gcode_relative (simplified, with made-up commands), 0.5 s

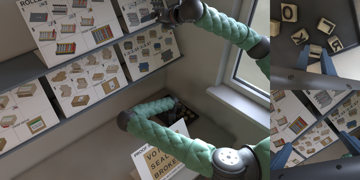R 589 440 945, 69 52 -51, 29 -84 -46, 110. L 779 271 27, 0 0 -100, -99 15 0, 25. Base. Camera -372 644 1442, 74 -8 -67, -15 -99 -5

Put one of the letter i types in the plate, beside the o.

T1 G91 G1 X0.4 Y0.1 Z-0.1
T2 G91 G1 X0.5 Y1.0 Z25.8 A0.0 B0.0 C0.0 S0.0
